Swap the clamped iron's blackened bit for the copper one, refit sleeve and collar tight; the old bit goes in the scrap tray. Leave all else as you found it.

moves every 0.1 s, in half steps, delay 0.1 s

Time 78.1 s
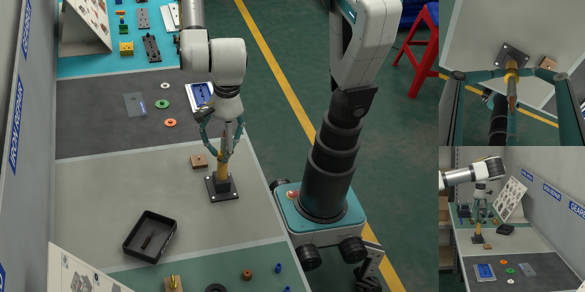C544 R514709460500600500500500600021t500482698i514509698m485509699e499610543

R501496496500632500500t500519494i475485489m527481487
R500498498500634500500t500521492i472483487m530480485e513468494
R500498498500634502500t500521493
R500498498500632502500i472484487
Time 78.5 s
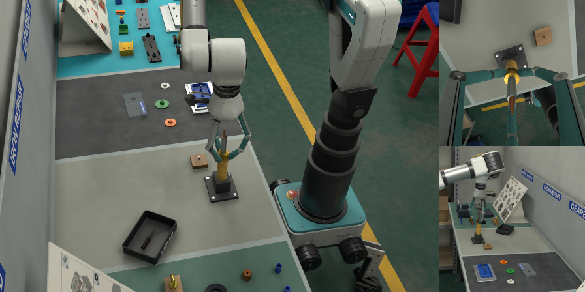C544 R514709460500600500572500569021t500483698i514509698m485509699e501604542

R500496498500626502500m530479485
R500498498500616500500
R500498498500602502500
R500498498500588502500
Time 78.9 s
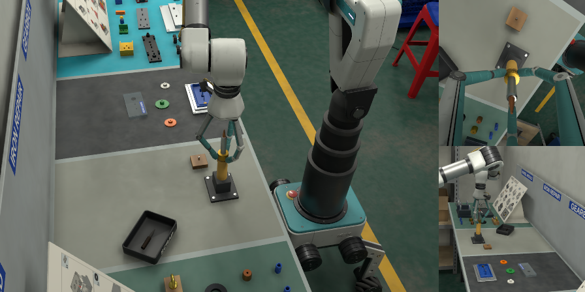C544 R514709460500600500600500502021t500482698i514509698m486509699e504599540

R500496498500574502500
R500498498500564500500
R500496498500554500500
R500498500500546500500
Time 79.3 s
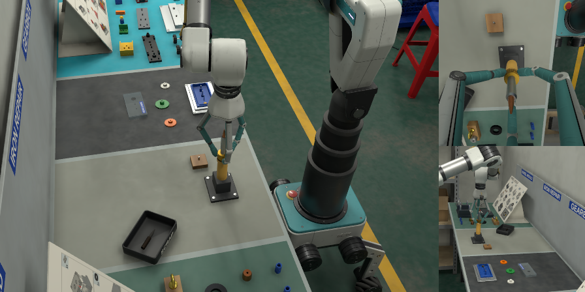C544 R514709460500600500592500462021t500482698i515509698m486509699e506596539

R500498500500540500500i470485487m528478486
R500496500500536500500
R500496500500532500500
R502498500500526500500i469487486
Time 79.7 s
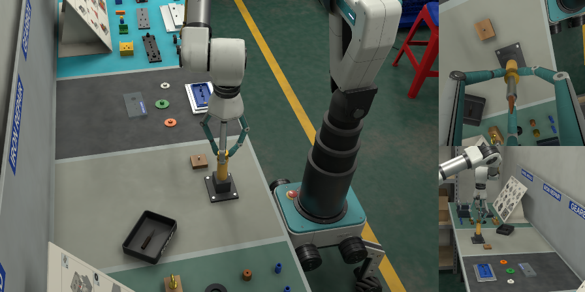C544 R514709460500600500578500437021t500483698i516508699m486508699e507594539

R502498500502518502500
hold
hold
R502496500500500500500i467488486m527478485
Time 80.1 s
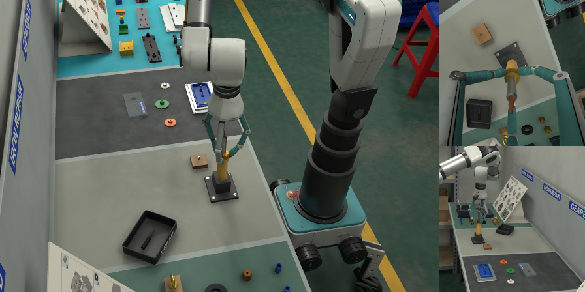C544 R514709460500600500571500430021t500483698i516507699m486509699e508593538

hold
hold
R502498500500512500500
R502498500500522500500
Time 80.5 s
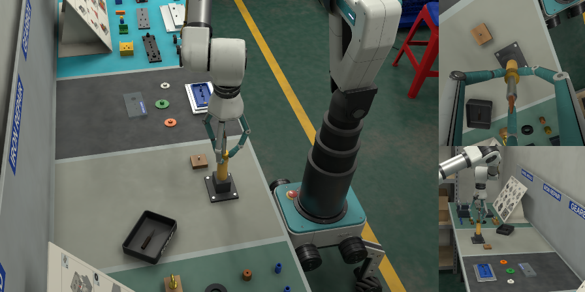C544 R514709460500600500571500430021t500482698i514510699m486508699e508593538

R502496500500528500500
R502496500500528500500i470484486
R502496500500520500500
hold
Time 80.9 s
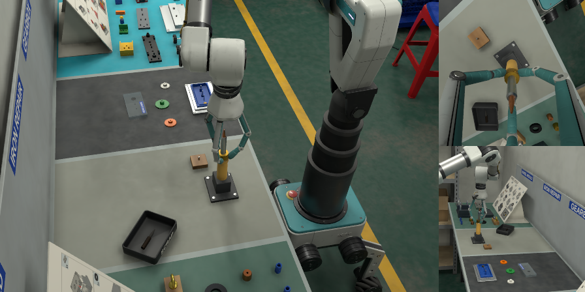C544 R514709460500600500560500420021t500482698i515509699m487509699e509592538

hold
Rm525477486
hold
Rt500516494i476489490m520483490
Rt500506498i492496497m507494497
Rt500499500i501500500m499500500
Rt500499500i501501500m499500500
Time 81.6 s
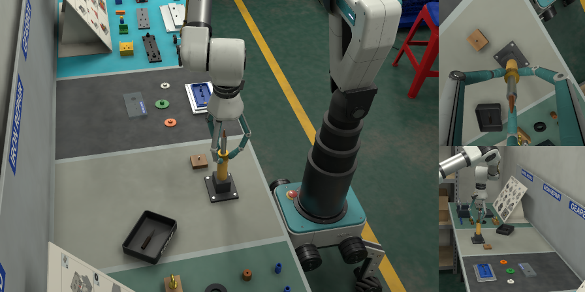C544 R514709460500600500558500418022t500482698i516509699m487509699e509592538

Rt500498500i501501500m498500500
Rt500498500i501501500
Rt500494500i505503500m494503500
Rt500494501i506503500m492504500
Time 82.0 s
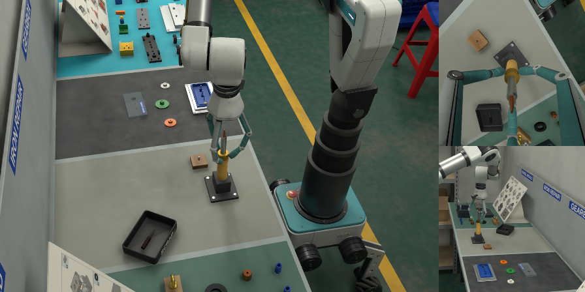C544 R514708460500600500557500418031t500477698i519511699m483511699e509592538

Rm493503500
Rt500498501i502501500
R502494498t500497500i503502500m497501500
R502480498t500491500i507505500m493504500
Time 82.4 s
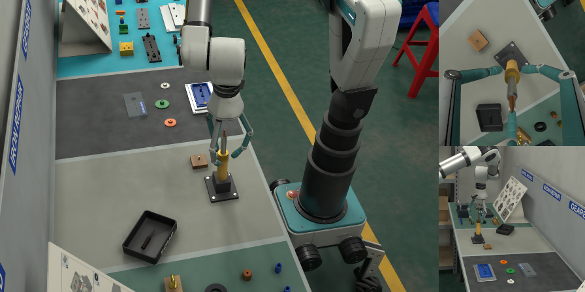C544 R514708460500600500557500418043t500472699i524514699m476515699e509592538

R502462498t500487500i511507500m488506500
R502436498t500484500i514508500m486508500
R502412498t500484500i515508500m485508500
R502394498t500485500i513508500m487507500
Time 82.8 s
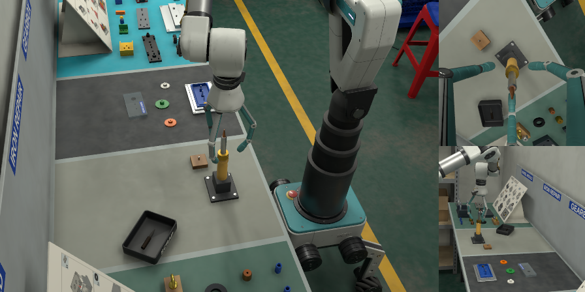C544 R514699460500600500557500418081t500452699i541523699m459523699e510587541

R504388499t500491500i508505500
R504386499
R502386498
R502388498m499501500
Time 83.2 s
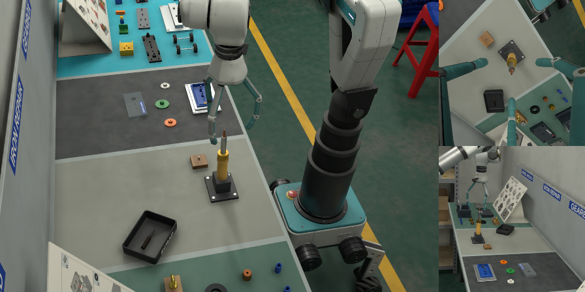C544 R514679460500600500557500418099t500444699i548528699m452528699e514579545

R504394499
R502414498e523468509
R502436498e518476505
R502462498e510488501
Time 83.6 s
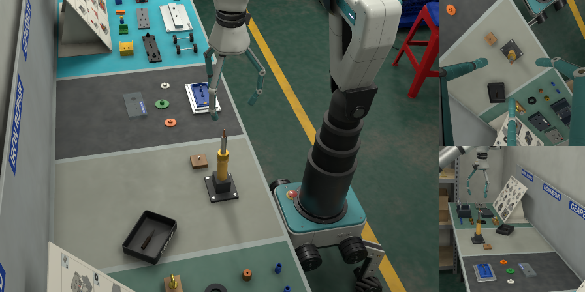C544 R514663460500600500557500418100t500444699i548528699m451528699e518573548

hold
hold
hold
hold
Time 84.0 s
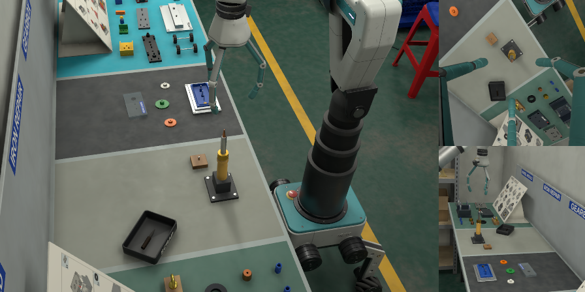C544 R514661460500600500557500418100t500444699i548528699m451528699e519572548

hold
hold
hold
hold
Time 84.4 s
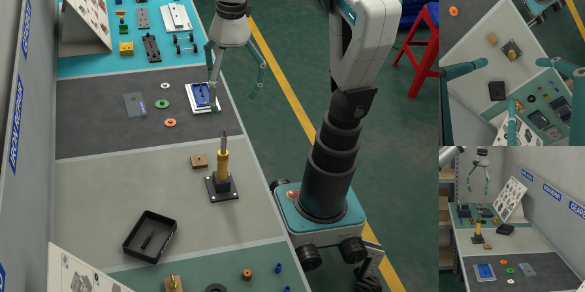C544 R514661460500600500557500418100t500444699i548528699m451528699e519572548

hold
hold
hold
hold
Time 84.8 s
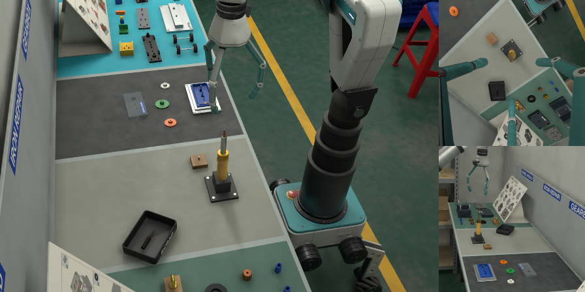C544 R514661460500600500557500418100t500444699i548528699m451528699e519572548

done
